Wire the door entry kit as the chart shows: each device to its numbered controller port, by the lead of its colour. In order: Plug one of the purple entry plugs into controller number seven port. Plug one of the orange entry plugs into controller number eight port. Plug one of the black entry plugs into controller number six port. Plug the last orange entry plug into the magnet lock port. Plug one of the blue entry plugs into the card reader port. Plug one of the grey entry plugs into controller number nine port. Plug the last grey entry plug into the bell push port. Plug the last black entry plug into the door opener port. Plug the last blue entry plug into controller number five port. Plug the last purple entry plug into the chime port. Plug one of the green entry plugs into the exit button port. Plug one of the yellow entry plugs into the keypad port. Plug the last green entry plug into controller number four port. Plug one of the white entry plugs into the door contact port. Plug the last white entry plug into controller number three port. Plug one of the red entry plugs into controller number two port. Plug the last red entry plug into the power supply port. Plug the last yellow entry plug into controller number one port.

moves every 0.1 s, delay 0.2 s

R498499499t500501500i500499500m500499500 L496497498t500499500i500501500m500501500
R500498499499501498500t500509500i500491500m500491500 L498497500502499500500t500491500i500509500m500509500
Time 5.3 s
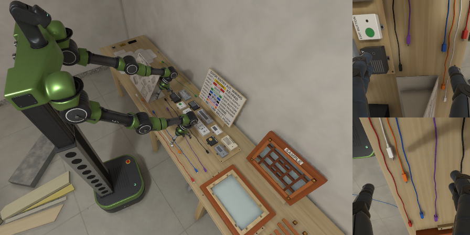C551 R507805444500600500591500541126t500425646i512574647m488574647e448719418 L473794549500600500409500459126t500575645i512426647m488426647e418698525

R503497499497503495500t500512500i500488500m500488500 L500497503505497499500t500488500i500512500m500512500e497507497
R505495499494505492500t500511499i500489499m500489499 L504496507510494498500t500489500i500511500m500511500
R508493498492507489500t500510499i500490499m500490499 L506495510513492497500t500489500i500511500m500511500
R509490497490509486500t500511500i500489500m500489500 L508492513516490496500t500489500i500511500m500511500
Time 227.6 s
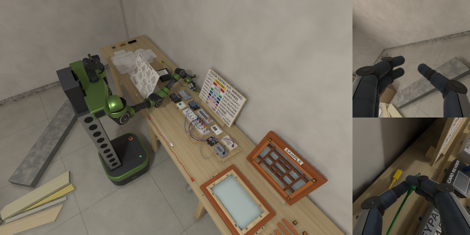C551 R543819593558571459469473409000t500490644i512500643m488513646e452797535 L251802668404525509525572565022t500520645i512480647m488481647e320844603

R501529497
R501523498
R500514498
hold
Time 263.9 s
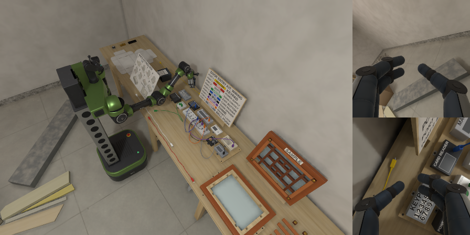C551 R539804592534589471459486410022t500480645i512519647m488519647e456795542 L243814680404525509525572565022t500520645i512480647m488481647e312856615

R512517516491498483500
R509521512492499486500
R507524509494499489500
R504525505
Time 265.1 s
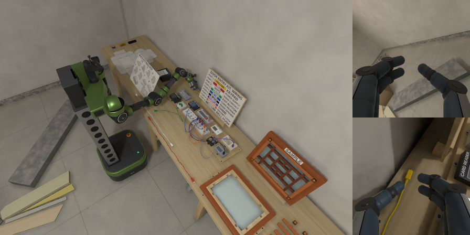C551 R546818600558570459457484411022t500480645i512519647m488519647e449802546 L243814680404525509525572565022t500520645i512480647m488481647e312856615

R521517488500492500500
R521521488501490500500
R517523490501491500500
R511523493500493500500
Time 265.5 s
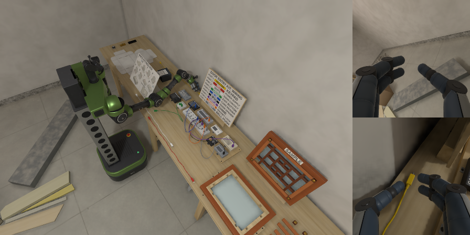C551 R552823597561570464464483408022t500480645i512519647m488519647e452805543 L243814680404525509525572565022t500520645i512480647m488481647e312856615

R506520496500496500500
R502517498
hold
R500505499
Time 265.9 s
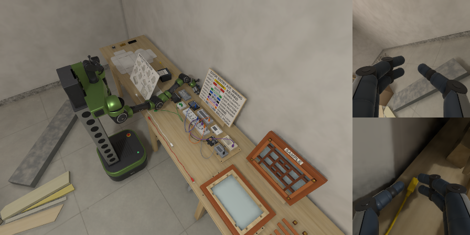C551 R555830596563570467470483406022t500480645i512519647m488519647e452809540 L243814680404525509525572565022t500520645i512480647m488481647e312856615

hold
hold
hold
R500502498t500504500i500495500m500495500
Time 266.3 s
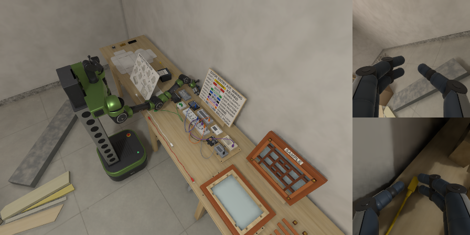C551 R555831596564570468470483406022t500480645i512519647m488519646e452809540 L243814680404525509525572565022t500520645i512480647m488481647e312856615

R501502497
Rt500504500i500495500
Rt500504500i500495500m500495500
Rt500504500i500495500m500495500
Rt500504500i500495500m500495500
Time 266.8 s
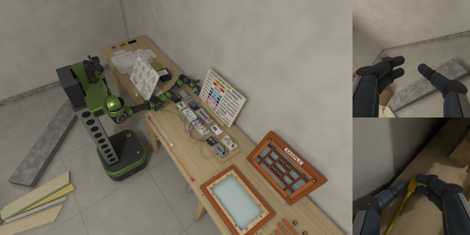C551 R555831595563570467470483406014t500484645i512514647m488517647e453809540 L243814680404525509525572565022t500520645i512480647m488481647e312856615

Rt500505500i500495500m500494500
Rt500505500i500495500
Rt500501500i500497500m500498499
Rt500508496i500494497m500490496
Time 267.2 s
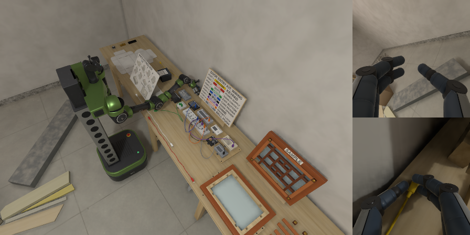C551 R555831595563570467470483406006t500489645i512508647m488516648e453808540 L243814680404525509525572565022t500520645i512480647m488481647e312856615

R499497499t500517490i500487493m500482492
R498489500t500523486i500483490m500476489
R495479501t500519489m500475489
R492470502t500513494i500492496m500479491
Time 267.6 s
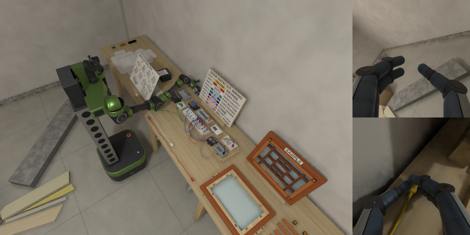C551 R555831595563570467470483406000t500494643i512501644m488516647e453808540 L243814680404525509525572565022t500520645i512480647m488481647e312856615

R490467503t500506498i500497499m500483494
R491468503t500503499i500499500m500486494
R492472502t500505499m500486495
R493476502t500506498
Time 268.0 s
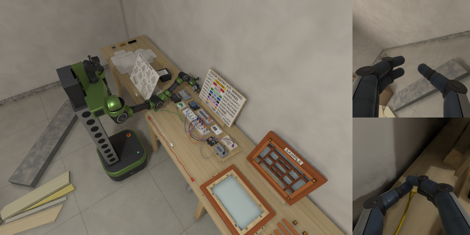C551 R553822596563570468470484406000t500493643i512500643m488515647e452806541 L243814680404525509525572565022t500520645i512480647m488481647e312856615

R495484501
R497491500
hold
hold
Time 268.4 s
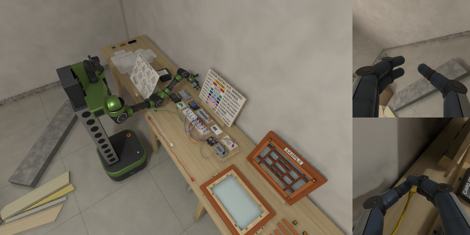C551 R551814598563570468470484406000t500492644i512501644m488515647e452804543 L243814680404525509525572565022t500520645i512480647m488481647e312856615

hold
R499489498
R498477497
R497463496502499499500
R495453495505499498500
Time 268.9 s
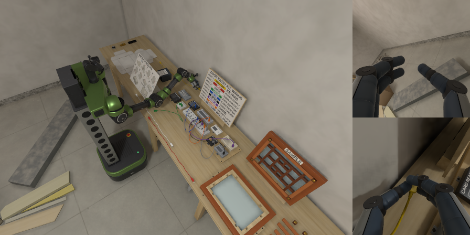C551 R550813597563570468470483406000t500492644i512501644m488515647e453802543 L243814680404525509525572565022t500520645i512480647m488481647e312856615

R493444494507499496500
R492437493510499495500
R491433492512498494500
R491431491514498493500m500486494
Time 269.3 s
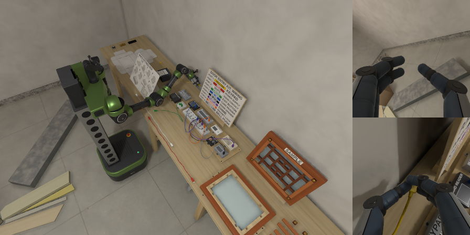C551 R549797596566570472471490405000t500492644i512501644m488515647e454799543 L243814680404525509525572565022t500520645i512480647m488481647e312856615

R491431490515498492500
R491431490516498492500
R491431490516498492500
R491432490516497492500
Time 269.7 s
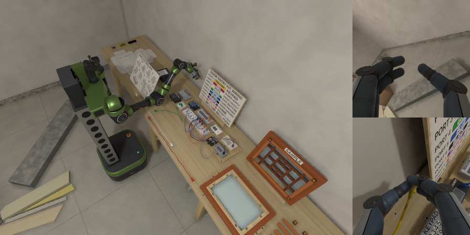C551 R546774594572568485473508404000t500492644i512501644m488515647e455796542 L243814680404525509525572565022t500520645i512480647m488481647e312856615

R491431490516497491500
R491431490516498491500
R492432490516498492500
R492433490515498492500
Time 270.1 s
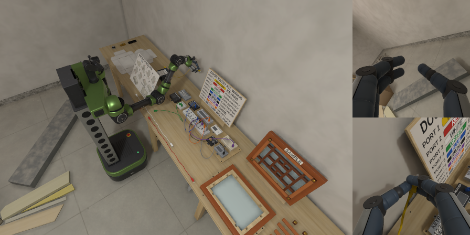C551 R543751592579562500478528406000t500492644i512501644m488515647e458790542 L243814680404525509525572565022t500520645i512480647m488481647e312856615

R493436490514498493500
R493441491512498494500
R494447492509498495500
R495454493507499496500
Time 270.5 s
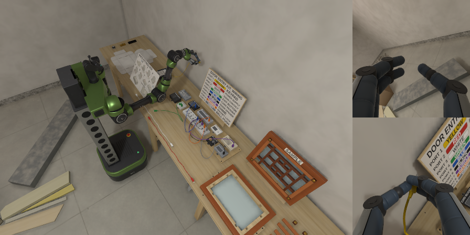C551 R541729590583554511483545412000t500492644i512501644m488515647e460781541 L243814680403525509525572565022t500520645i512480647m488481647e312856615

R496462494506499497500
R497470495
R498481496503499498500
Rt500506498m500485494
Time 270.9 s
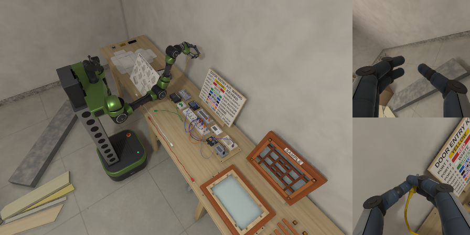C551 R539714588585549517486553416000t500492644i512501644m488515647e461773540 L243814680404525509525572565022t500520645i512480647m488481647e312856615

hold
hold
R500499498
hold
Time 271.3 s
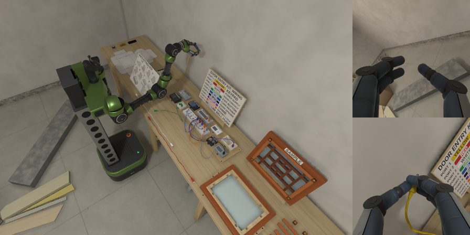C551 R539711588586548518488554417000t500492644i512501644m488515647e461772540 L243814680404525509525572565022t500520645i512480647m488481647e312856615

R500497498 L499497499
R499492498e499492501 L499492499e500493500
R499484498e499484501 L500484499e501485500
R499475498e499475501 L500475498e500477501
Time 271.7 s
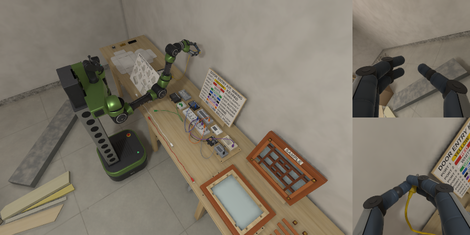C551 R539710588586548518488554417000t500492644i512501644m488515647e462771540 L243814680404525509525572565022t500520645i512480647m488481647e312855616

R499468498e499468501 L500468498e499472504
R500467498e499467501 L500467498e499471504
R500470498e499470501 L499470499e500472502
R500473498e500473501 L500473499e501473500
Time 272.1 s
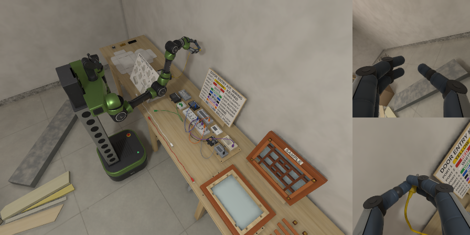C551 R539702588586548518488554417000t500492644i512501644m488515647e461762540 L243805680403524509525572565022t500520645i512480647m488481647e312847616

R499473498e500473501 L500473499e501473500
R499473498e499473501 L500473498e501473500
R499475498e499475501 L499475498e501474498
R499481498e500481501 L499481498e502478496
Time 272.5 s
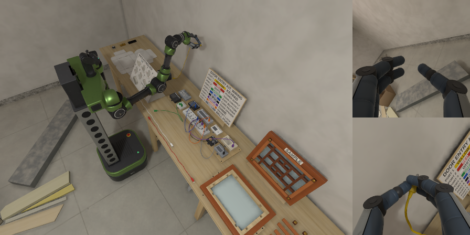C551 R539692588586548518488554417000t500492644i512501644m488515647e461753540 L243796680404525509525572565022t500520645i512480647m488481647e312838616

Le502486496
R500496498 L500495499
hold
hold
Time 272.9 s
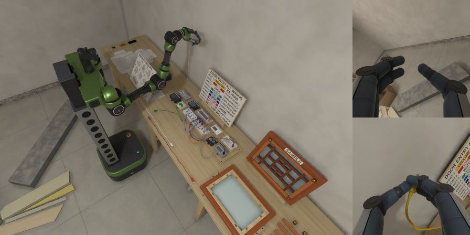C551 R539687588586548518488554417000t500492644i512501644m488514647e461748540 L243791680404525509525572565022t500520645i512480647m488481647e312832615

hold
hold
hold
hold
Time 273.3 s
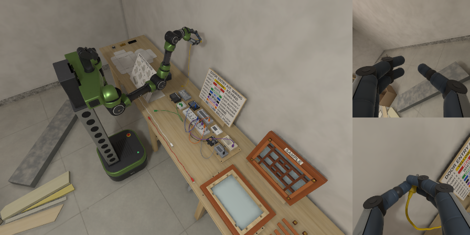C551 R539687588586548518488554417000t500492644i512501644m488514647e462748540 L243790680404525509525572565022t500520645i512480647m488481647e312832615

hold
Rm500484493
hold
hold
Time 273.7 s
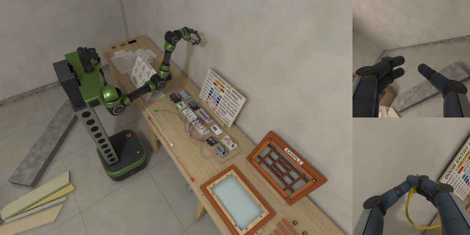C551 R539687588586548518488554417000t500492644i512501644m488514647e462748540 L243790680404525509525572565022t500520645i512480647m488481647e312832615

hold
hold
hold
hold
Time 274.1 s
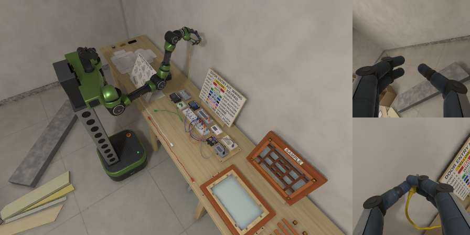C551 R539687588586548518488554417000t500492644i512501644m488514647e462748540 L243790680404525509525572565022t500520645i512480647m488481647e312832615

hold
hold
hold
hold
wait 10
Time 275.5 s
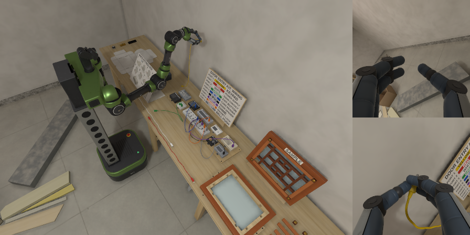C551 R539687588586548518488554417000t500492644i512500644m488514647e462748540 L243790680404525509525572565022t500520645i512480647m488481647e312832615

hold
hold
hold
hold
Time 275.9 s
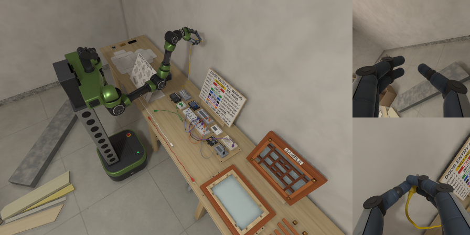C551 R539687588586548518488554417000t500492644i512500644m488514647e462748540 L243790680404525509525572565022t500520645i512480647m488481647e312832615

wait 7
R500498490
R500498483
R501497476
R502499475500500501500
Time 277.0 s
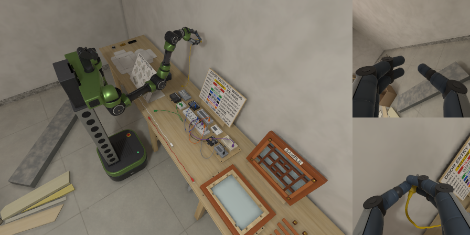C551 R539687586586548518488554417000t500492644i512500644m488514647e462748539 L243790680404525509525572565022t500520645i512480647m488481647e312832615

R505510482500500503500
R509523491501499506500
R514537498502498509500
R516546502503496512500
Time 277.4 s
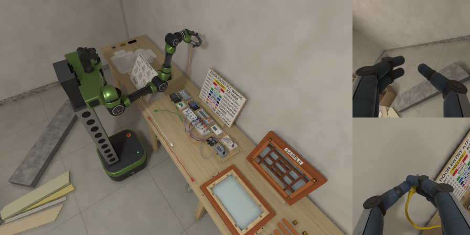C551 R541689580585550519487554417000t500492644i512500644m488514647e465751535 L243790680404525509525572565022t500520645i512480647m488481647e312832615

R516553505503495515500
R514556506504494518500
R511558508505493520500
R509558509505493521500
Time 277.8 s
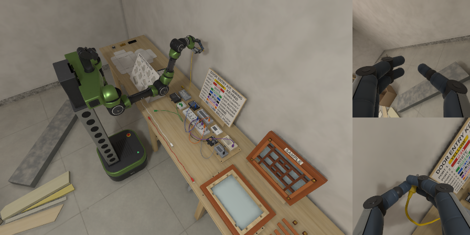C551 R546707582575562525482554418000t500492644i512500644m488514647e467757531 L243790680404525509525572565022t500520645i512480647m488481647e312832615

R506558510505493522500
R503556509505493522500
R500554507505493522500
R497553505505492522500
